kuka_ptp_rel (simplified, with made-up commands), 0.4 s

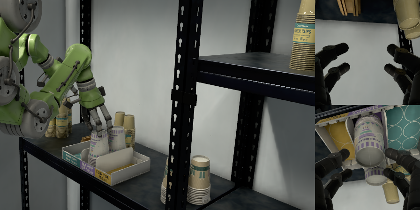R joints -24 -28 63 84 120 133 77, 456 -81 825, 29 -8 -95, 27 96 0, 54, tips 19 -35 147, 18 35 147, -18 35 147, -18 -34 147. L joints 2 -25 50 102 152 98 58, 559 203 905, 72 -1 -70, 2 100 0, 59, tips 18 38 147, 18 -37 147, -18 -38 147, -18 38 147. Torso joints 628. Base. Camera -327 -954 1215, 76 60 -25, 63 -77 5

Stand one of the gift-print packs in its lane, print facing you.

R: PTP_REL {A1 10.81, A2 -4.53, A3 8.23, A4 -0.77, A5 -4.93, A6 9.54, A7 -8.38}
R: GRIP(63.5)
R: SET_thumb({thumb_x -1.0, thumb_y -4.8, thumb_z 0.0})
R: SET_index({index_x 0.0, index_y 4.3, index_z 0.0})
R: SET_middle({middle_x 0.0, middle_y 4.7, middle_z 0.0})
R: SET_ring({ring_x 0.0, ring_y -4.6, ring_z 0.0})
L: GRIP(59.5)
